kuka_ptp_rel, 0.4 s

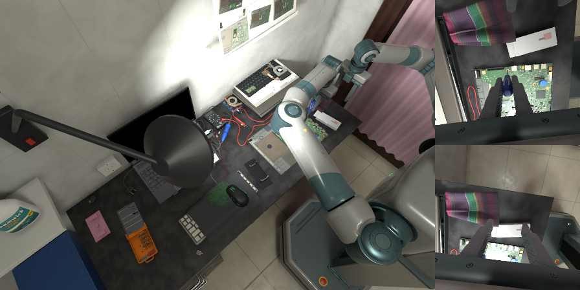R joints 68 61 -58 122 87 -106 -32, 497 -348 148, 0 0 -100, -100 1 0, 60. L joints 93 -13 -97 72 95 -84 -5, 553 -216 116, 0 0 -100, -100 -3 0, 19. Torso joints 624. Base. Camera 252 577 1131, 39 -27 -88, -65 -76 -5

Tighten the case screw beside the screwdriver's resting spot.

R: PTP_REL {A1 0.06, A2 -0.01, A3 0.01, A4 -0.03, A5 0.06, A6 -0.05, A7 0.00}
L: PTP_REL {A1 0.82, A2 -0.16, A3 -1.05, A4 -0.16, A5 0.92, A6 0.75, A7 48.54}
L: GRIP(0.0)
